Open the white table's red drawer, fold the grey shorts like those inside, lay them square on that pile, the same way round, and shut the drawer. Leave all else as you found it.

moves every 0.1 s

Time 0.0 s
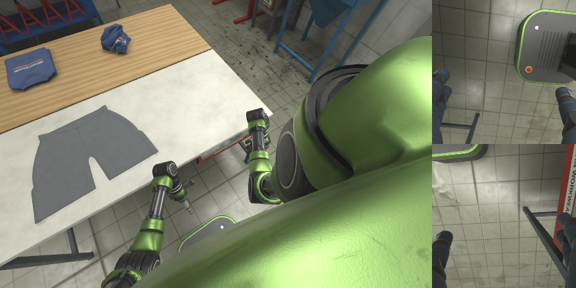C562 R553734357500600500444500583126t500425646i512574647m488574647e538659288 L458741297500600500556500417126t500575645i512426647m488426647e446658229 E466562

R500499499 L500499499
B496500500
B485500500
B470500500
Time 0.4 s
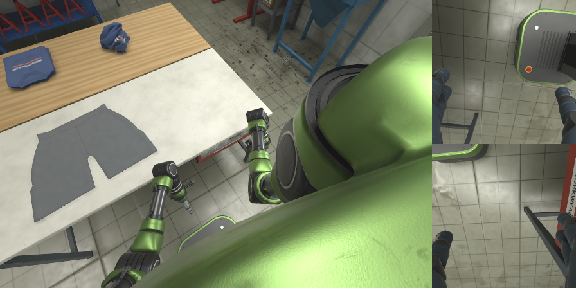C563 R554735356500600499444501583126t500425646i512574647m488574647e539659286 L459741296500600499556499417126t500575645i512426647m488426647e447658228 E466562

B456500500
B447500499
B441500499
B440500499
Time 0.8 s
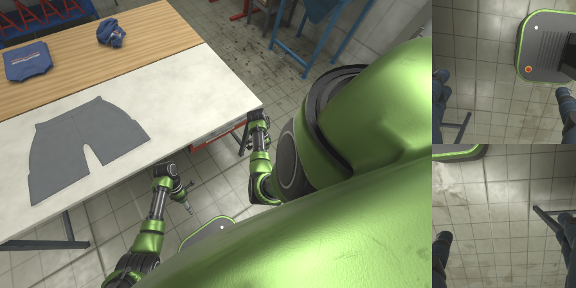C562 R553734357500600500444500583126t500425646i512574647m488574647e536659290 L458741297500600500556500417126t500575645i512426647m488426647e444659232 E466562

L498501501 B443500500
B451500500
B462500500
R498500501 B476500500
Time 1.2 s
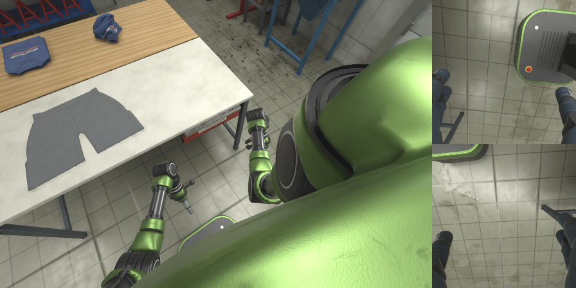C562 R552734358500600500444500583126t500425646i512574647m488574647e536659291 L457741298500600500556500417126t500575645i512426647m488426647e444658233 E466562

B490500500
hold
hold
hold
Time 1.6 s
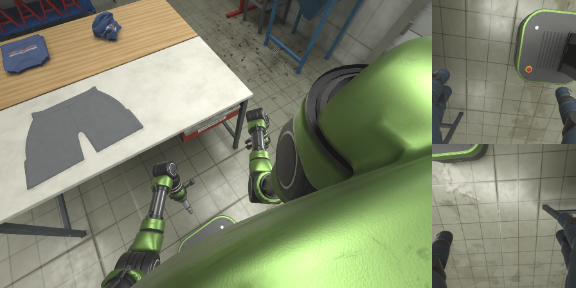C562 R553735357500600500444500583126t500425646i512574647m488574647e538659287 L458741297500600500556500417126t500575645i512426647m488426647e446658229 E466562

hold
hold
hold
hold
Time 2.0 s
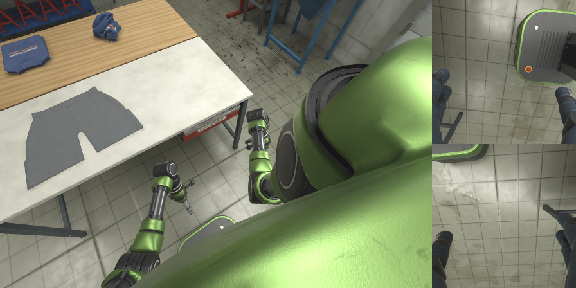C562 R553734357500600500444500583126t500425646i512574647m488574647e537659288 L458741297500600500556500417126t500575645i512426647m488426647e445658230 E466562

hold
hold
hold
hold
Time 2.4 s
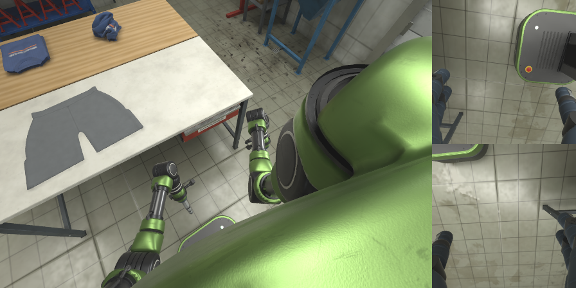C562 R553734357500600500444500583126t500425646i512574647m488574647e538659287 L458741297500600500556500417126t500575645i512426647m488426647e446658229 E466562

hold
hold
R500503499e500503501 L500503499e500503501
R499509499e500510501 L499509499e500510501
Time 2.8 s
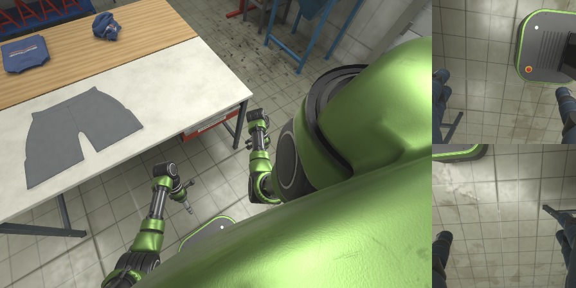C562 R553735357500600500444500583126t500425646i512574647m488574647e538659288 L458741297500600500556500417126t500575645i512426647m488426647e446658230 E466562

R499517499e500518501 L499518500e500518501
R499525499e500524501 L500525499e500524501
R500531499e500527502 L500532499e500527503
R500533499e500528502 L500533499e500528502
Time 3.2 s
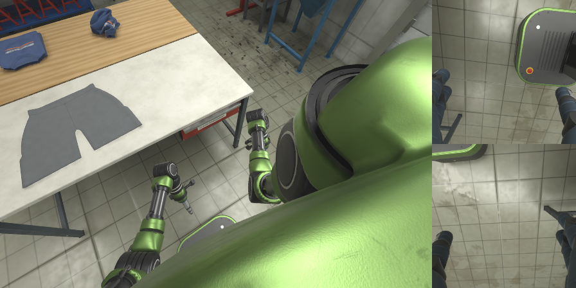C562 R553735357500600500444500583126t500425646i512574647m488574647e538659288 L458742297500600500556500417126t500575645i512426647m488426647e446658230 E466562

R500531499e500528502 L500531499e500528502
R500528499e500528501 L500528499e500528501
R500526499e500528501 L500527499e500528500
R500526499e500528500 L500527499e500528500
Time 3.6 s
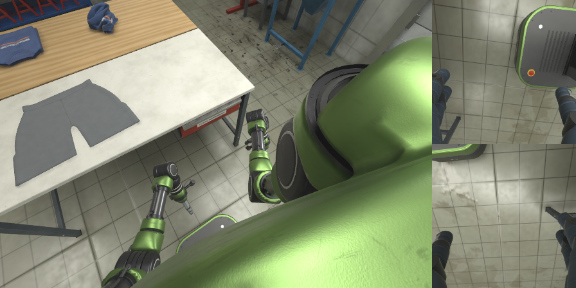C562 R553736357500600500444500583126t500425646i512574647m488574647e538659288 L458743297500600500556500417126t500575645i512426647m488426647e446658230 E466562

R500527499e500528501 L500528499e500528501
R500526499e500528500 L500527499e500528500
R500527499e500528501 L500527499e500528501
R500526499e500528500 L499526499e500528500
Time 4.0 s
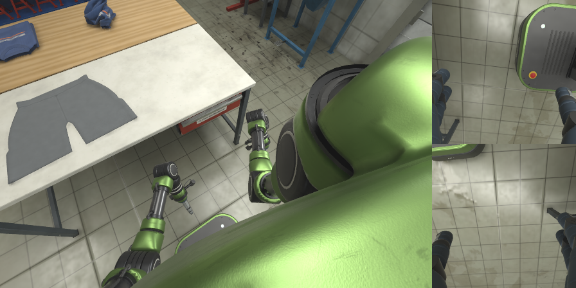C562 R553736357500600500444500583126t500425646i512574647m488574647e538658288 L458743297500600500556500417126t500575645i512426647m488426647e446657230 E466562

R500526499e500528500 L499526499e500528500
R500522499e500528499 L499522499e500528499
R500516499e500523499 L500516499e500523498
hold
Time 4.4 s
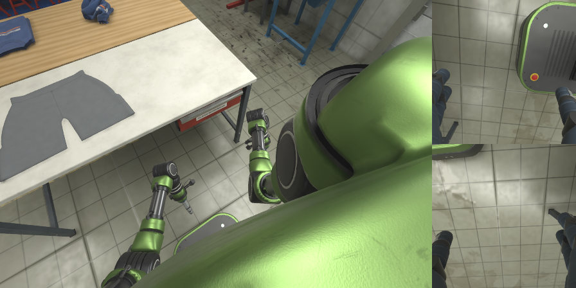C562 R553735357500600500444500583126t500425646i512574647m488574647e538658288 L458741297500600500556500417126t500575645i512426647m488426647e446658230 E466562

hold
hold
hold
R497499501502500501500t500506500i500494500m500494500
R494498504504500503500t500512500i500488500m500488500
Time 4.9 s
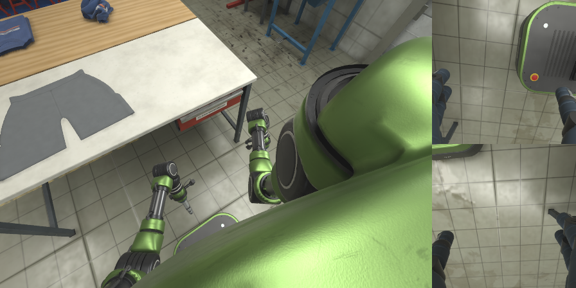C562 R552734358499600501444499583124t500428646i512570647m488570647e538659288 L458741297500600500556500417126t500575645i512426647m488426647e446658230 E466562

R491497509507500505500t500511500i500489500m500489500
R488496512510500506500t500511499i500490499m500490499
R485496516513500508500t500511499i500489499m500489499
R482495518515500509500t500511500i500489500m500489500
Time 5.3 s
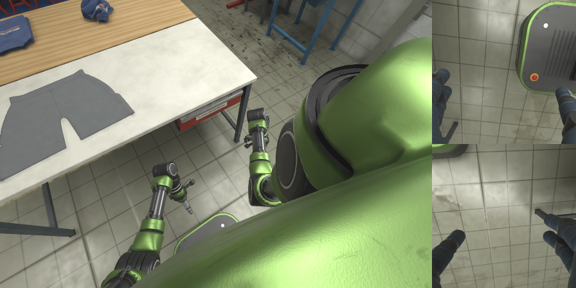C562 R548733362492599512445486582095t500444645i512555646m488555646e538659286 L458741297500600500556500417126t500575645i512426647m488426647e446658230 E466562

R480495520516500511500t500512500i500488500m500488500
R480494521517501511500t500513500i500487500m500487500
R480494521517501511500t500512500i500488500m500488500
R480494522517500511500t500512500i500488500m500488500
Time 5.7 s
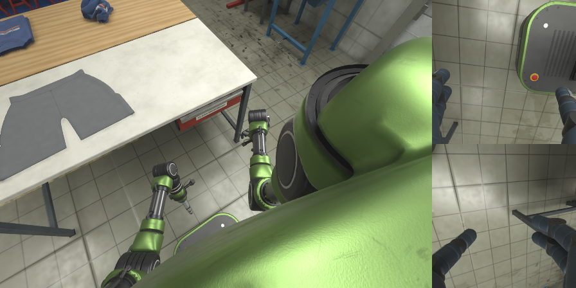C562 R542732370481594529448465578066t500458645i512541647m488541647e538660282 L458741297500600500556500417126t500575645i512426647m488426647e446658230 E466562

R479495522517500511500i500493500m500493500
R479496521517500511500t500509499i500493499m500493499
R479495521517500511500t500503500i500497500m500497500
R480495521517500511500t500502500
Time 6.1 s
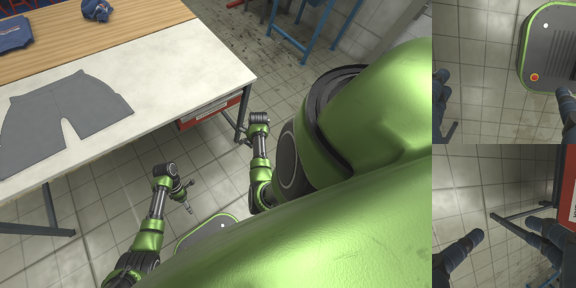C562 R535730377470584546453445570051t500466645i512534646m488534646e537660279 L458741297500600500556500417126t500575645i512426647m488426647e446658230 E466562

R480495521517500511500t500514497i500489499m500489499
R480495521517501511500t500502500i500497500m500497500
R480495521517501511500t500508499i500493499m500493499
R480495521517500511500t500494502i500503501m500503501
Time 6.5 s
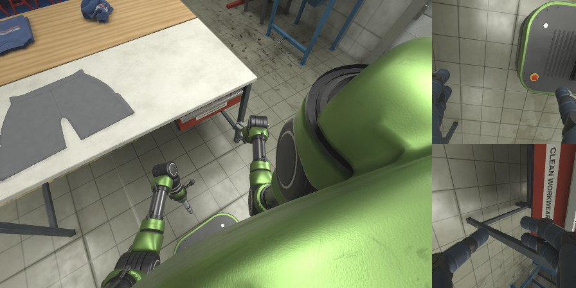C562 R528729385461570560462428558037t500473644i512528646m488528646e537660277 L458741297500600500556500417126t500575645i512426647m488426647e446658230 E466562

R479496521517500511500
R479496522517500511500t500495501
R479496522517500511500i500501500m500501500
R480496522517500511500
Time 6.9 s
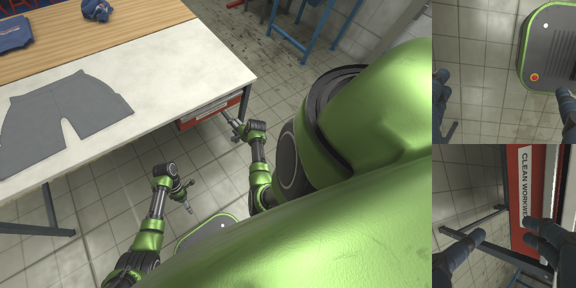C562 R521727393454552572471415543045t500468646i512531647m488531647e537660277 L458741297500600500556500417126t500575645i512426647m488426647e446658230 E466562

R480496522517500511500
R479496522517501511500
R479496522517501511500
R479496521517500511500
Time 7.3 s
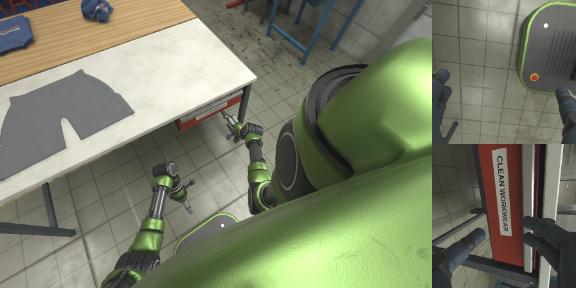C562 R515726399449535579481406529045t500468646i512531647m488531647e537660279 L458741297500600500556500417126t500575645i512426647m488426647e446658230 E466562

R479495522517500511500
R480495522516500511500
R481496520515501510500
R484497518513501509500
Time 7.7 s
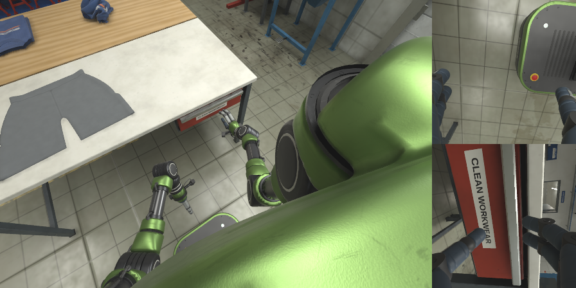C562 R508724407446513583493401511045t500468646i512531647m488531647e537659286 L458741297500600500556500417126t500575645i512426647m488426647e446658230 E466562

R487498514511501507500
R491498510508500505500
R494498506505500503500
hold
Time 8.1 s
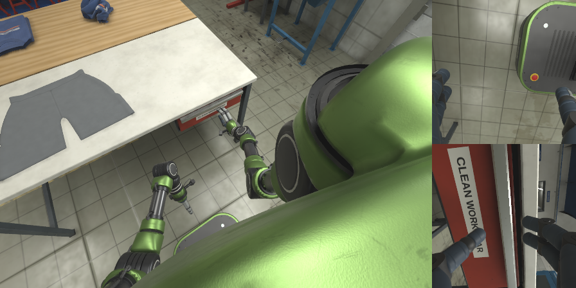C562 R504724411446501584500400501045t500468646i512531647m488531647e536658292 L458741297500600500556500417126t500575645i512426647m488426647e446658229 E466562

hold
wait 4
R500498498
hold
R500498498
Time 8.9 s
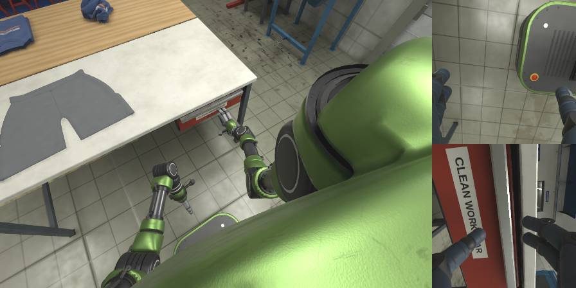C562 R504724411446500584500400500045t500468646i512531647m488531647e536658292 L458741297500600500556500417126t500575645i512426647m488426647e446658230 E466562

hold
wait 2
R499498499 L500501499
Re500505497 L500504499e500504501
Re500510493 L500508499e500509501
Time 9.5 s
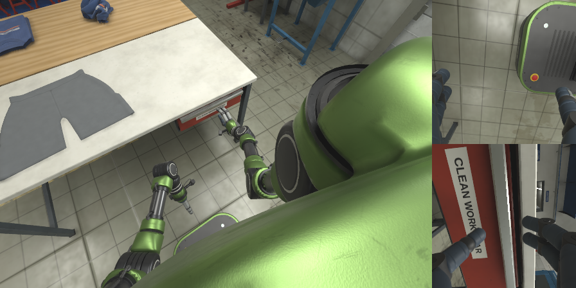C562 R504723411446500584500400500045t500468646i512531647m488531647e536658292 L458741297500600500556500417126t500575645i512426647m488426647e446658230 E466562

R500498499e500516490 L500513499e500514500
Re500521488 L500517499e500519500
Re500525486 L500521499e500522500
Re500527486 L500523499e500525500
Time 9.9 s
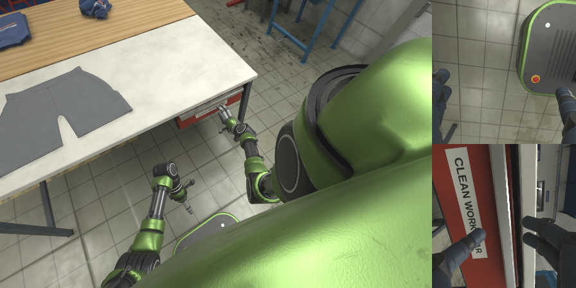C562 R504717411446500584500400500045t500468646i512531647m488531647e536658288 L458741297500600500556500417126t500575645i512426647m488426647e446657230 E466562

Re500527487 L500524499e500525501
Re500526488 L500524499e500525501
R500499499e500524491 L500522499e500523501
Re500521492 L500519500e500520501
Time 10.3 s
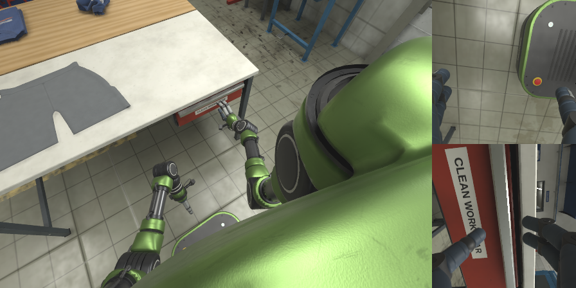C562 R504709411446500584500400500045t500468646i512531647m488531647e537659284 L458741297500600500556500417126t500575645i512426647m488426647e446657230 E466562

L499514500e500515501
R500499499 L499509499e500510501
hold
L500502499
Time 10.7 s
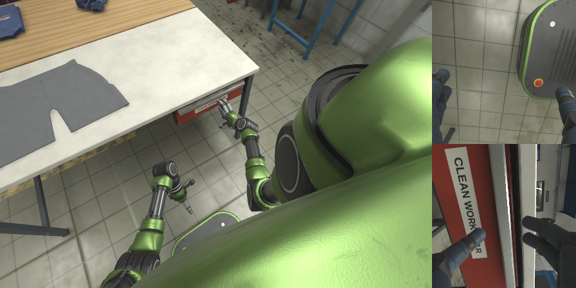C562 R504706411446500584500400500045t500468646i512531647m488531647e537660282 L458741297500600500556500417126t500575645i512426647m488426647e446658230 E466562

hold
hold
hold
R499500500501500500500t500503500i500498500m500498500
R499500501502500501500t500510498i500492499m500492499
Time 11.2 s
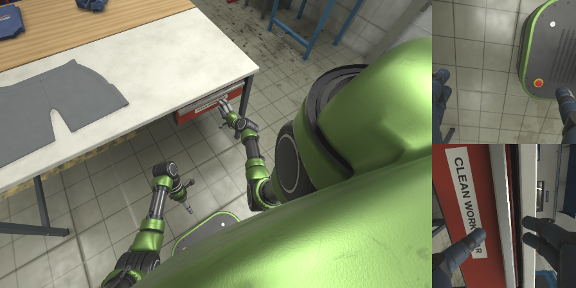C562 R504706411446500584500400500045t500469646i512530647m488530647e537660282 L458741297500600500556500417126t500575645i512426647m488426647e446658230 E466562

R497500502504500502500t500503500i500498500m500498500
R496500504505500503500t500511497i500491498m500491498
R496500505506500504500t500498500i500501500m500501500
R496500505506500504500t500497501
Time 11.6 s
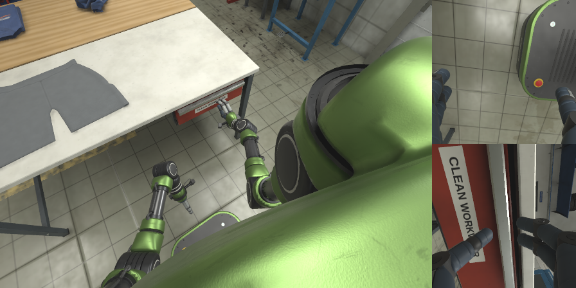C562 R503706413446495584503400495029t500477644i512524646m488524646e537659284 L458741297500600500556500417126t500575645i512426647m488426647e446658230 E466562

R496500505506500504500
R496500505506500504500
R496500506506500503500
R496501506506500503500
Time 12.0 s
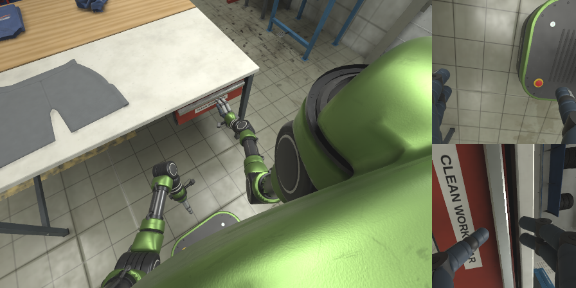C562 R502706415447486583508401488038t500472646i512527646m488527646e536659288 L458741297500600500556500417126t500575645i512426647m488426647e446658230 E466562

R496501506506500504500
R496500506506501504500
R496500505505501503500
R495500505505500502500
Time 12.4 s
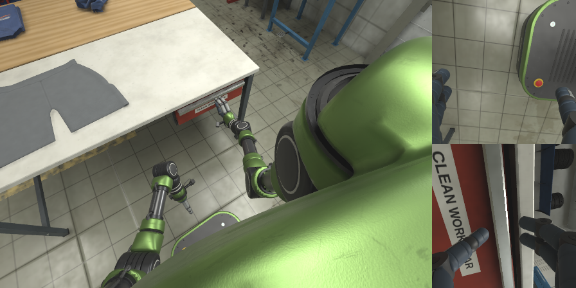C562 R500706417448478583511402482038t500472646i512527646m488527646e536658292 L458741297500600500556500417126t500575645i512426647m488426647e446658230 E466562

R495499505504500502500
R495499505503500502500
R496499506
R496499506502500501500
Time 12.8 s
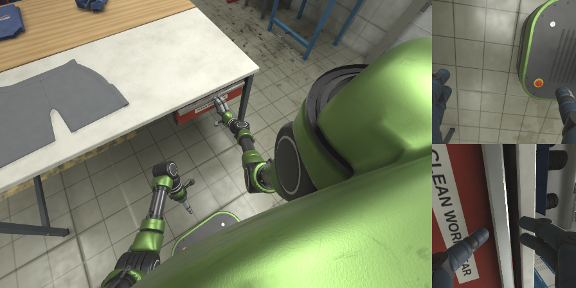C562 R499706419448475582513403478038t500472646i512527646m488527646e535657296 L458741297500600500556500417126t500575645i512426647m488426647e446658230 E466562

R496500505
R496499505
R496499505500500500500
R495499505
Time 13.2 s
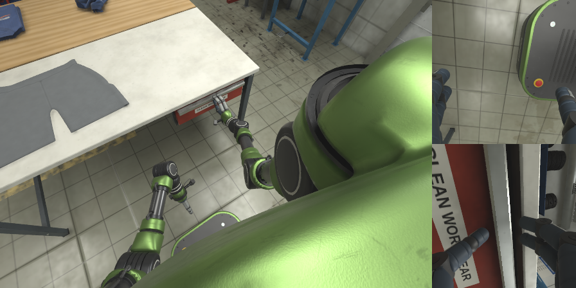C562 R498706421448474582514404478038t500472646i512527646m488527646e535656299 L458741297500600500556500417126t500575645i512426647m488426647e446658230 E466562

R495498505
R495498506
R496498505
R496499505
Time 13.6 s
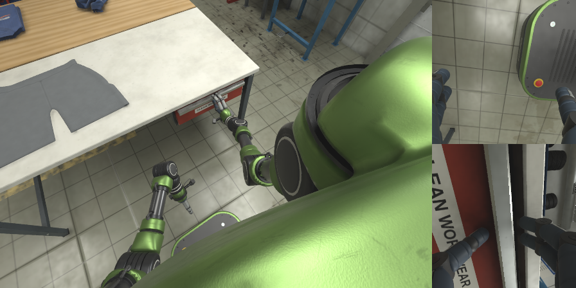C562 R496706423448474582514403478038t500472646i512527646m488527646e534655302 L458741297500600500556500417126t500575645i512426647m488426647e446658230 E466562

hold
hold
hold
Rt500501500i500499500m500499500
R499497499t500504500i500496500m500496500
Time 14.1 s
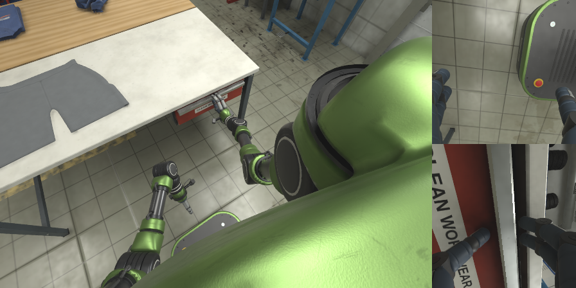C562 R496707424448474582514403478035t500474645i512527646m488527646e534655303 L458741297500600500556500417126t500575645i512426647m488426647e446658230 E466562

R500496499t500504500
Rt500504500i500496500m500496500
Rt500504500i500496500m500496500
Rt500504500i500496500m500496500
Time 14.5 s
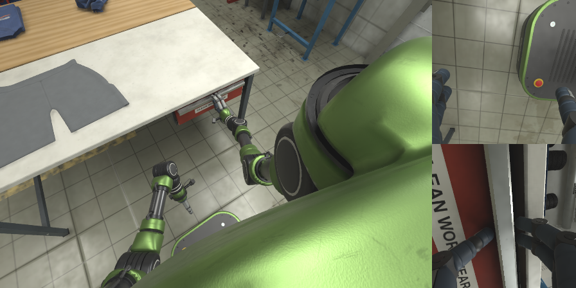C562 R496706423448474582514403478027t500478645i512522646m488522646e534655303 L458741297500600500556500417126t500575645i512426647m488426647e446658230 E466562

Rt500504500i500496500m500496500
Rt500504500i500496500m500496500
Rt500504500i500496500m500496500
Rt500504500i500496500m500496500
Rt500505498i500496499m500497499
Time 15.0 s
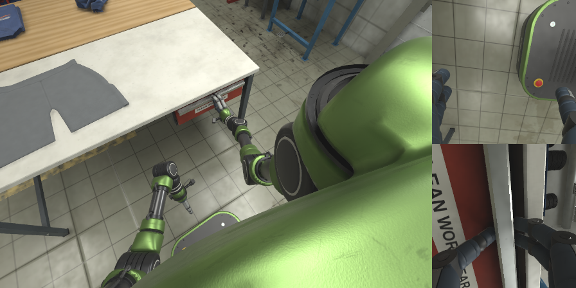C562 R496706423448474582514403478018t500483646i512518647m488518647e534655303 L458741297500600500556500417126t500575645i512426647m488426647e446658230 E466562

Rt500516492i500487495m500488495
Rt500527485i500479491m500479491
Rt500529483i500477489m500477489
Ri500477490m500477490
